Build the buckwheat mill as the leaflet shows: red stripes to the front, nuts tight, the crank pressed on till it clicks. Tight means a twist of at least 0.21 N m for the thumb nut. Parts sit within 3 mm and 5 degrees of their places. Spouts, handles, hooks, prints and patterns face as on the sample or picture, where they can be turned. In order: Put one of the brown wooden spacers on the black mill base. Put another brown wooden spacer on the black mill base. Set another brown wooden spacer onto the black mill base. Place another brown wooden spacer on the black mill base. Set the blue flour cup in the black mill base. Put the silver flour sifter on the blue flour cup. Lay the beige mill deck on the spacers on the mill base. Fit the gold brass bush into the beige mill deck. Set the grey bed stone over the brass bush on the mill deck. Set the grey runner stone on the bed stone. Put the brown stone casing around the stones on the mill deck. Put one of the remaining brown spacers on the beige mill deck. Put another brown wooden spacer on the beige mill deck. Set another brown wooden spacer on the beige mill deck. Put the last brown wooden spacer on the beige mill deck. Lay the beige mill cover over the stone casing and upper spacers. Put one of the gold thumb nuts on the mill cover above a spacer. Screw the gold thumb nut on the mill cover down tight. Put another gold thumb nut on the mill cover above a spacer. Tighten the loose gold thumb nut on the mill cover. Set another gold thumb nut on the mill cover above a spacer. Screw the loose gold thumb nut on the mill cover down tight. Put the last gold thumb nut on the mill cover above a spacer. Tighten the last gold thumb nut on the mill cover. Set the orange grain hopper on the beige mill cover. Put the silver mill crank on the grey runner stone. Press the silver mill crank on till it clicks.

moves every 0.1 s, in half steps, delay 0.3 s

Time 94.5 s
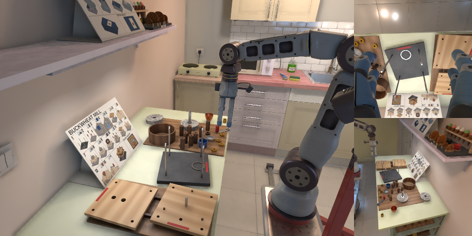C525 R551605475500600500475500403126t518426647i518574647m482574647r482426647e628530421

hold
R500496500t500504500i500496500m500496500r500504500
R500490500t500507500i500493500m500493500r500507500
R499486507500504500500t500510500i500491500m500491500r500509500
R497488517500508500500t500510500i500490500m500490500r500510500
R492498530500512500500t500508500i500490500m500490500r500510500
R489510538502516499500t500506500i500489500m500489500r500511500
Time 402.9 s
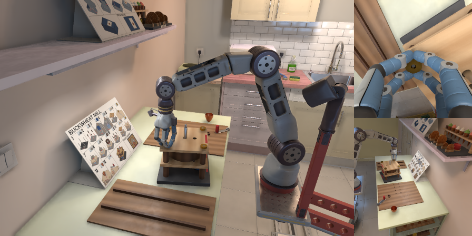C525 R490639474500600500564500577000t519495645i518507645m482507645r482495645e581551482

Rt500490501i500510502m500511502r500487502
Rt500497501i500507502m500505501r500493501
R500500500500490500500i500502500m500501500r500499500
R500500500500450500500t500501500i500499500m500499500
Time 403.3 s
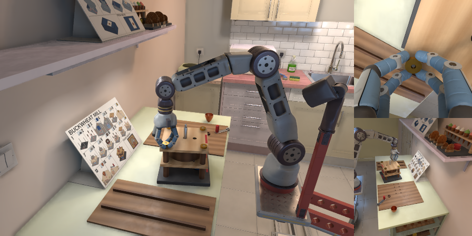C525 R490639474500600500595500530013t518485646i518514645m482514646r482487646e581551482

R500500500500404500500
R500500500500378500500
R500500500500374500500
R500500500500374500500
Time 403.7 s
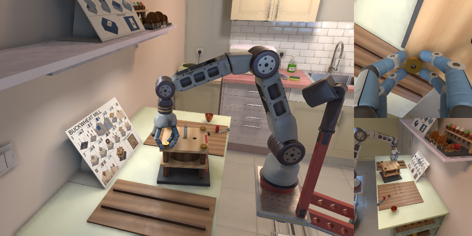C525 R490639474500600500591500542021t518482647i518519647m482519646r482481647e581551482

R500500500500372500500
R500500500500372500500
R500500500500372500500
R500500500500374500500
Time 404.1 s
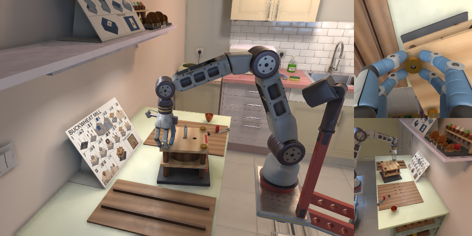C525 R490639474500600500526500596020t518482647i518518647m482518646r482482647e581551482

R500500500500374500500
R500500500500372500500
R500500500500372500500
R500500500500374500500
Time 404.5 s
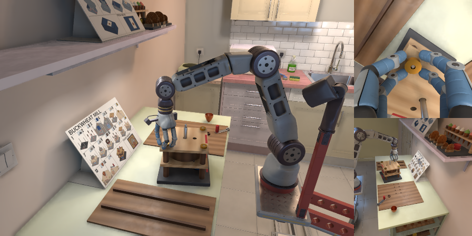C525 R490639474500600500441500581020t518482647i518518647m482518646r482482647e581551482

R500500500500374500500
R500500500500372500500
R500500500502372499500
R500500500502372499500
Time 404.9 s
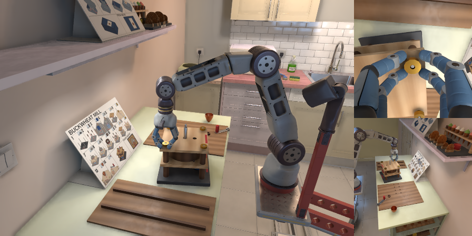C525 R490639474500600500400500504020t518482647i518518647m482518646r482482647e581551482

R500500500500374500500
R500500500500374500500
R500500500500372500500
R500502500502372499500
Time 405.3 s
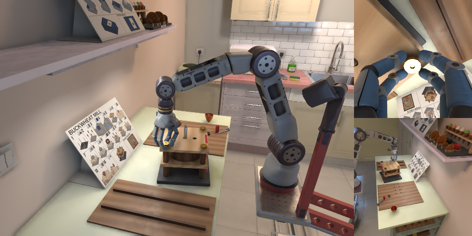C525 R490639474500600500434500425020t518482647i518518647m482518646r482482647e581551482

R500500500500372500500
R500500500500374500500
R500500500500374500500t500502500i500498500m500499500r500502500
R500500500502372499500t500505500i500495500m500495500r500505500
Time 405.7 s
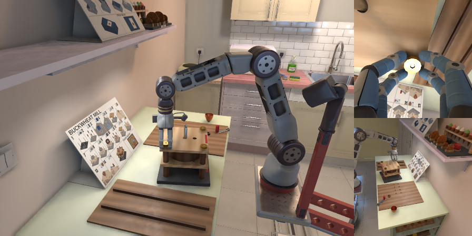C525 R490639474500600500518500402020t518482647i518518647m482518646r482482647e581551482

R500500500500380500500
R500500500500422500500t500505500i500495500m500495500r500505500
Rt500505500i500495500m500495500r500505500
Rt500505500i500495500m500495500r500505500
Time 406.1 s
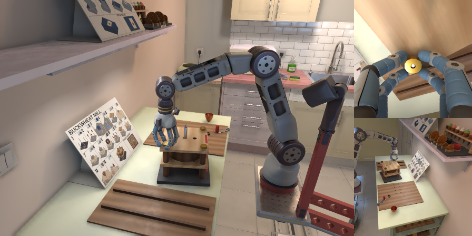C525 R490639474500600500588500452016t518484647i518516647m482517647r482484647e581551482

R500500500500500500500t500499500i500499500m500498500r500505500
Rm500500499r500505500
R500500500500508500500t500503499i500498499m500498499r500501499
R500500500500550500500t500509497i500490496m500490496r500507496
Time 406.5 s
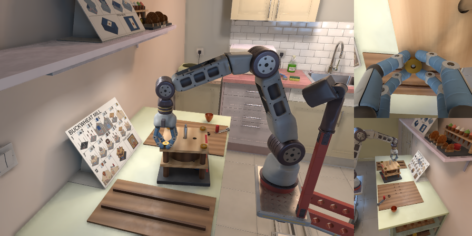C525 R490639474500600500599500485007t519489647i518511647m482512647r482490647e581551482

R500500500500596500500t500513495i500484493m500484493r500513493
R500500500500622500500r500513494
R499498498500626500500t500509496i500486494m500486494r500513494
R499498498500628500500t499510496i500485493m500486494r500514493
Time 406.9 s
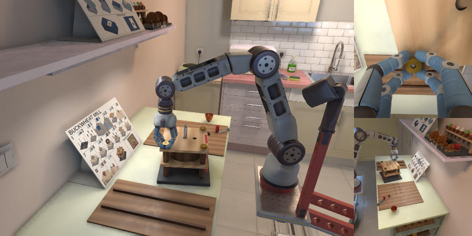C525 R490639474500600500596500472004t519490647i518510646m482510646r482492646e581551482

R500498500500628500500t499511495i500483492m500484493r500516492
R500498500500628500500i500483491m500485492
R500498500500626500500t499511494m500485492r500517491
R500498500500626500500
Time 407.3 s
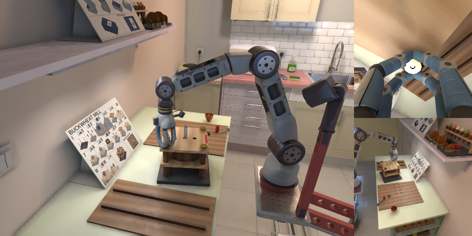C525 R490639474501600500541500409000t519494645i518506645m482505645r482495645e581551482

R500498500501628502500
R500498500501628502500
R499498498500628500500
R499498498498628501500
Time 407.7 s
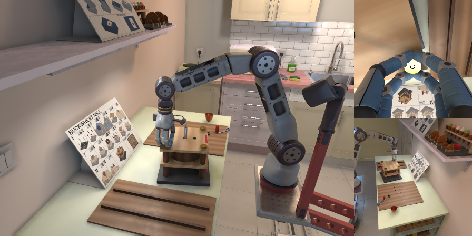C525 R490640474501600500455500411000t519495645i518505645m482504645r482495645e581551482

R499498498498628501500
R502496499500628500500
R499496498500628500500
R499498498500626500500
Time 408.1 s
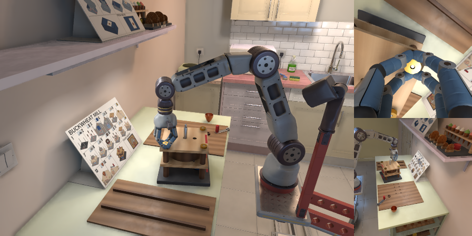C525 R490640474500600500402500480000t519495645i518505645m482504645r482495645e581551482

R499496498500626500500
R499496498500628500500
R499496498501628502500
R499496498501628502500
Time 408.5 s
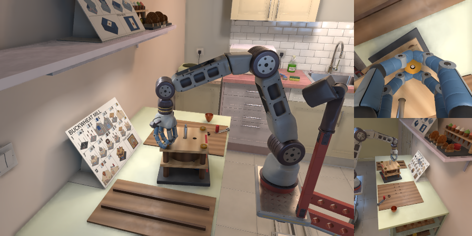C525 R490640474500600500423500564000t519495645i518505645m482504645r482495645e581551482

R499496498500628500500
R499496498500628500500
R499496498501626502500t499510495i500484492r500516492
R499496498501626502500t499505497i500490495m500491495r500509495
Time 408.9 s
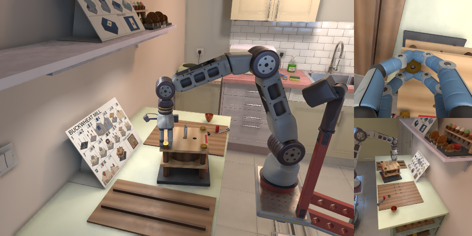C525 R490640474500600500502500600000t519495645i518505645m482505645r482496645e581551482

R499496498500620500500t499495500i500502499m500503500r500497500
R499496498500578500500t499488502i500511501m500511502r500488502
R499496498500532500500t499488502i500512502m500512502r500487502
Rt499490502i500512502m500512502r500487502
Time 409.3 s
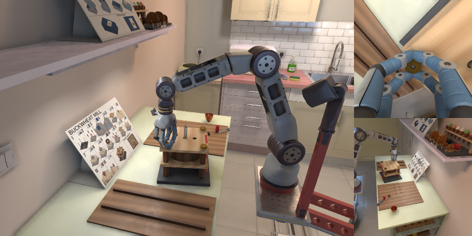C525 R490640474500600500579500561000t519495645i518506645m482505645r482496645e581551482

Rt500497500i500508501m500506501r500494500
R500502500500492500500i500502500m500501500r500499500
R500502500500450500500i500499500
R500500500500404500500t500501500i500498500
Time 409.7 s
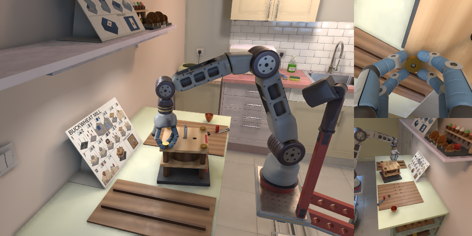C525 R490639474500600500595500530019t518482647i518517647m482516647r482483647e581551482

R500500500500378500500
R500500500500374500500
R501500502500374500500
R501500502500374500500
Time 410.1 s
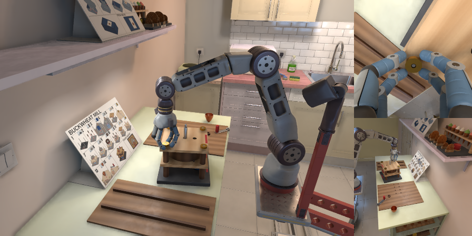C525 R490639474500600500580500560021t518482647i518519647m482518647r482482647e581551482

R500500500500372500500
R500500500500372500500
R500500500500372500500
R500500500500374500500
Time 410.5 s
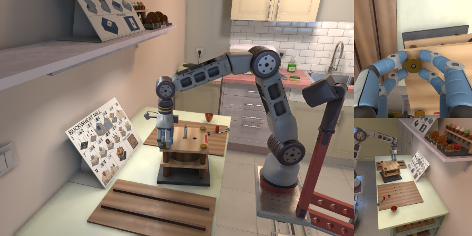C525 R490639474500600500504500600020t518483647i518518647m482518647r482482647e581551482

R500500500500374500500
R500500500500372500500
R500500500500372500500
R500500500502372499500
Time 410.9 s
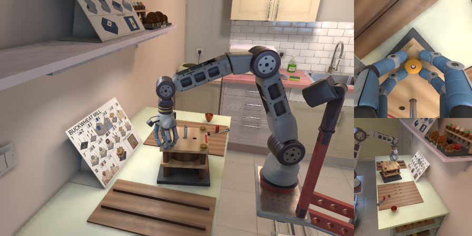C525 R490639474500600500425500566020t518483647i518518647m482518647r482482647e582551482

R500500500502374499500
R500500500500374500500
R500500500499372498500
R500500500500372500500
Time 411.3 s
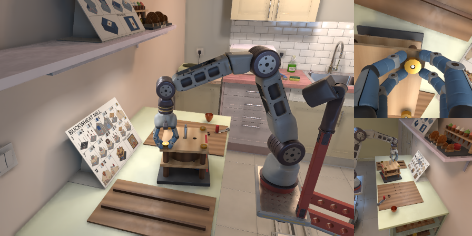C525 R490639474500600500402500482020t518483647i518518647m482518647r482482647e582551482

R498502501500372500500
R500500500500374500500
R500500500502374499500
R500498500500372500500
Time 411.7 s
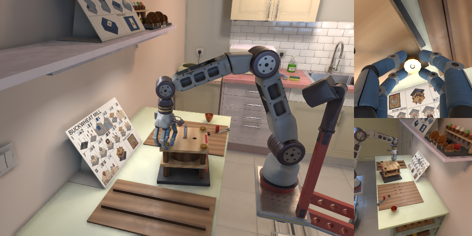C525 R490639474500600500453500412020t518483647i518518647m482518647r482482647e581551482

R500500500500372500500
R500500500500374500500t500502500i500497500m500498500r500502500
R500500500500374500500t500505500i500494500m500495500r500506500
R500500500500380500500t500505500i500494500m500495500
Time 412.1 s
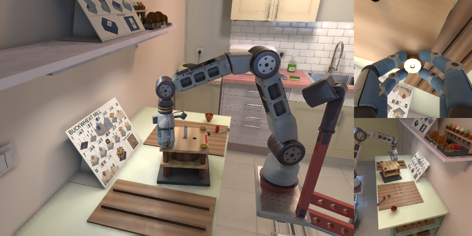C525 R490639474500600500539500408020t518483647i518518647m482518647r482482647e581551482

R500500500500422500500t500505500i500494500m500495500r500506500
R500500500500468500500t500501500i500494500m500494500r500506500
Ri500494500m500494500r500506500
Rt500499500i500498499m500499500r500506500
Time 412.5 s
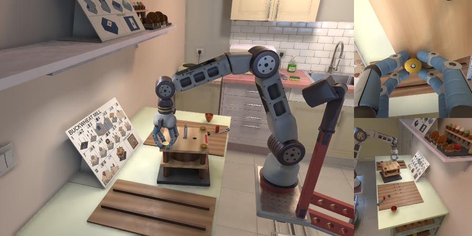C525 R490639474501600500596499471011t518487647i518514647m482514647r482486647e581551482

Rt500505498i500493496m500494497r500506497
Rt500511496i500486493m500487494r500512493
Rt500515493i500479489m500481490r500519489
R500498500500508500500t500512495i500482491m500486493r500516492
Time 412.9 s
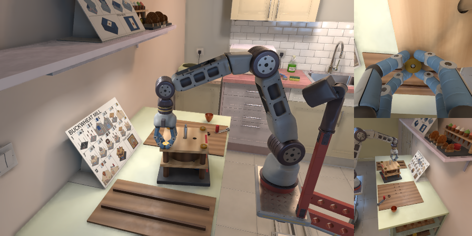C525 R490639474501600500599499485006t518488647i518509648m482510647r482492647e581551482

R499498498501550502500t500507497i500486494m500488495r500513494
R499498498501596502500t499507497i500485493m500487494r500514493
R499498498500622500500t499509496i500483492m500485493r500516492
R500498500500628500500t499511495i500481490m500483491r500518490
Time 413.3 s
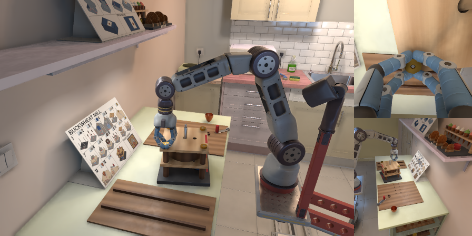C525 R490639474501600500599499483000t519494645i518506646m482506645r482494646e581551482

R498498501500628500500
R500498500500628500500
R500498500500628500500
R499498498500628500500
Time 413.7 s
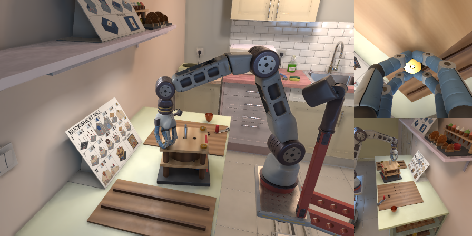C525 R490639474500600500560500420000t519494645i518506646m482506645r482494646e581551482

R500498500500628500500
R500498500500628500500
R500498500501628502500
R500496500501628502500
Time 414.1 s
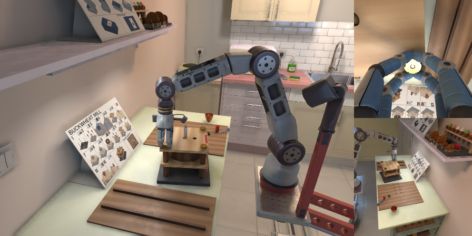C525 R490640474501600500475500403000t519494645i518505646m482506645r482494646e581551482

R500496500498628501500
R500498500498628501500
R499498498500626500500
R501496497500626500500
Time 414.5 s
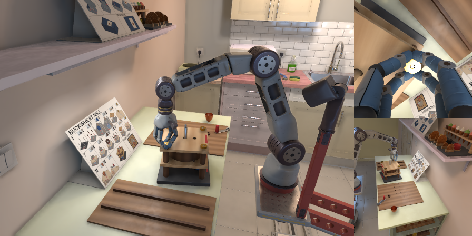C525 R490640474500600501409500459000t519494645i518505646m482506645r482494646e581551482

R499496498500628500500r500518491
R499496498500628500500
R499496498500628500500
R499496498501628502500
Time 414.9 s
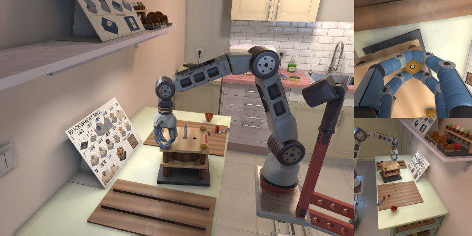C525 R490640474500600500411500546000t519494645i518505646m482506645r482494646e581551482

R499496498501628502500
R499496498500628500500
R499496498500628500500
R499496498500626500500
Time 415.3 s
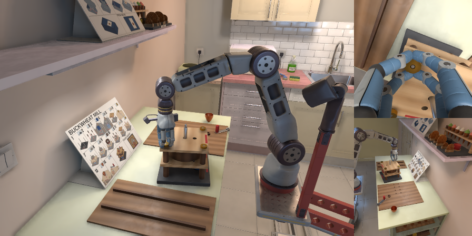C525 R490640474500600500480500598000t519494645i518505646m482506645r482494646e581551482

R499498498501626502500t500503498i500492495m500493496r500507495
R499498498501620502500t500494501i500505500m500505501r500494500
R499496498500578500500t499487502i500515502m500513502r500485502
R499496498500532500500t499487502i500516502m500514502r500484502
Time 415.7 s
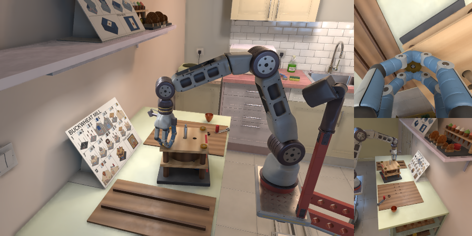C525 R490640474501600500564499577000t519496644i518502644m482503644r482498644e581551482

R500498500t499489502i500514502m500514503r500485503
Rt500497500i500510501r500493501
Ri500502500m500501500r500499500
Ri500498500r500502500
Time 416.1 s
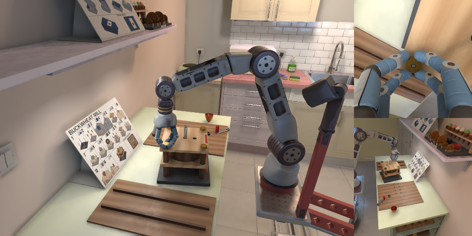C525 R490639474500600500595500530012t519485646i518513646m482513645r482487645e581551482

R500500500500474500500t500501500
R500500500500426500500
R500500500500388500500m500499500
R500500500500374500500
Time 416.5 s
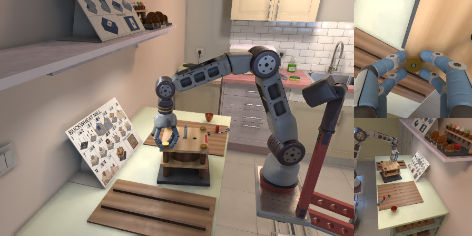C525 R490639474500600500595500530022t518482646i518520647m482519646r482481646e581551482

R500500500500372500500
R500500500499372498500
R500500500499374498500
R500502500500374500500
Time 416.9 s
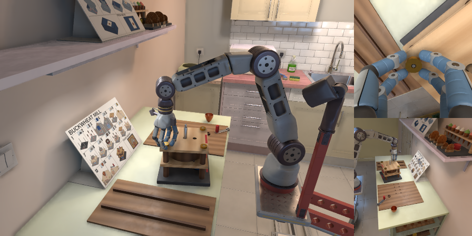C525 R490639474500600500557500582020t518482646i518518647m482518646r482483647e581551482

R500500500500372500500
R500500500500372500500
R500500500500372500500
R500500500500372500500
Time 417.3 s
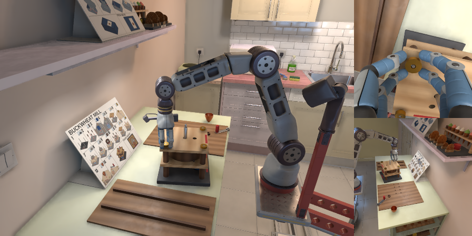C525 R490639474500600500472500596020t518482646i518518647m482518646r482483647e581551482

R500500500500372500500
R500500500500374500500
R500500500500374500500
R500500500500372500500
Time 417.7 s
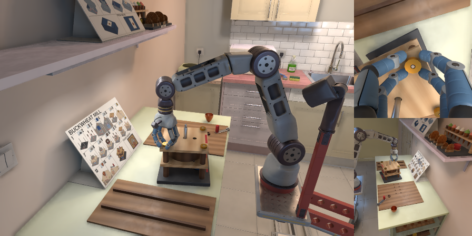C525 R490639474500600500407500537020t518482646i518518647m482518646r482483647e581551482

R500500500500372500500
R500500500500374500500
R500500500502374499500
R500500500502372499500
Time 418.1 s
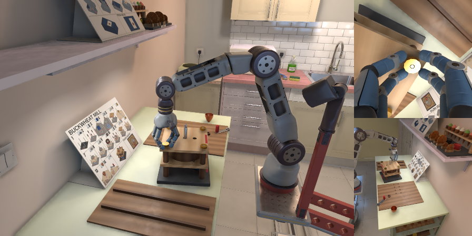C525 R490639474500600500413500451020t518482646i518518647m482518646r482483647e581551482

R500500500500372500500
R500500500500372500500
R500500500500372500500
R500500500500372500500
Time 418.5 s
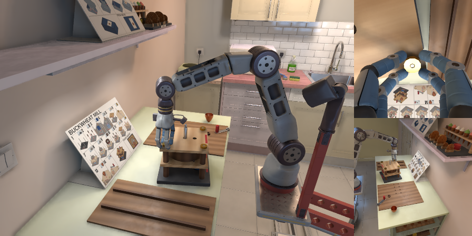C525 R490639474500600500484500401020t518482646i518518647m482518646r482483647e581551482

R500500500500374500500t500503500i500497500m500497500r500504500
R500500500500374500500t500504500i500495500m500496500r500505500
R500500500502400499500t500504500i500495500m500496500r500505500
R500500500500446500500t500504500i500495500m500496500r500505500
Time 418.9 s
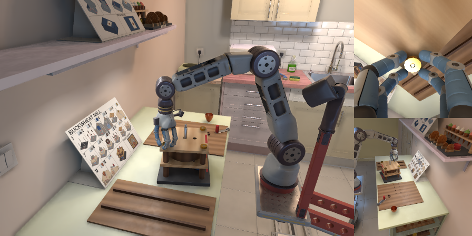C525 R490639474500600500567500426020t518482646i518518647m482518646r482483647e581551482

Rt500504500i500495500m500496500r500505500
Rt500504500i500499500m500496500r500505500
Rt500499500m500496500r500505500
R500500500500528500500m500495500r500501500
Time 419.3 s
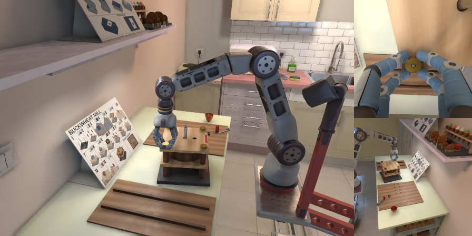C525 R490639474500600500599500484010t518487646i518513647m482513646r482488647e581551482

R500500500500574500500t500504499i500493498m500496499r500505498
R500500500500612500500t500509497i500488495m500490495r500511495
R500500500500626500500t500513495i500484493m500487493r500515493
R500500500500628500500t500512495i500484493m500485493r500516492
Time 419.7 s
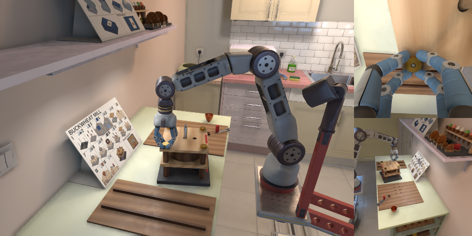C525 R490639474500600500598500479010t518487647i518513647m482510647r482491647e581551482

R500498500500628500500t500511495i500483492m500484492r500517491
R500498500500628500500t499511495i500483492m500485492r500516491
R500498500500626500500t499511495m500485492
R500498500500626500500r500516491
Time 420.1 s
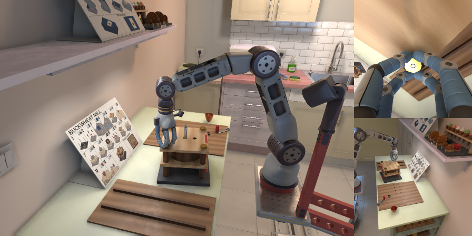C525 R490639474500600500550500414000t519493645i518507645m482505645r482496645e581551482

R500498500500628500500i500484492
R500498500500628500500
R499498498500628500500
R501498497498616501500
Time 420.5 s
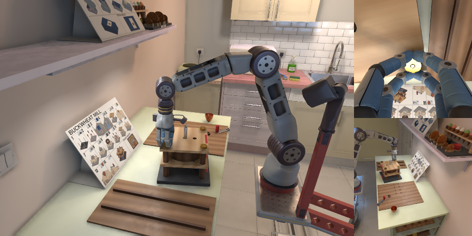C525 R490639474500600500465500406000t519494645i518506645m482505645r482497645e581551482

R501498497498598501500
R501498497500582500500
R499498498500574500500
R499498498500574500500
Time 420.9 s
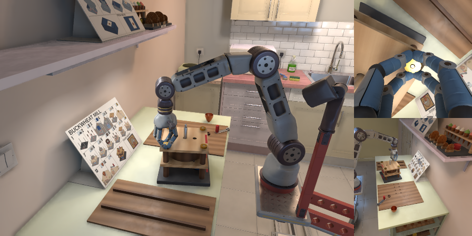C525 R490640474500600500406500467000t519494645i518505645m482505644r482497645e581551482

R499496498500574500500
R499496498500574500500
R499498498501574502500
R499498498501574502500
